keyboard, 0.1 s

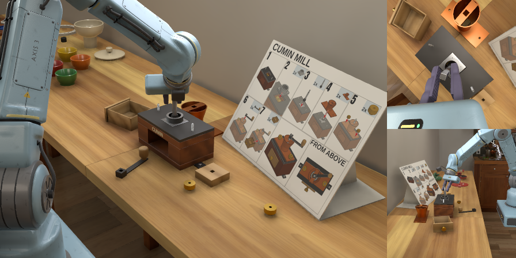R -39 523 1194, -4 82 57, 100 -1 8, 21. Base. Camera 672, 0 45 89, 100 -1 0

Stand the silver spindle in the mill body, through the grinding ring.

> d1 r2 s1 z5
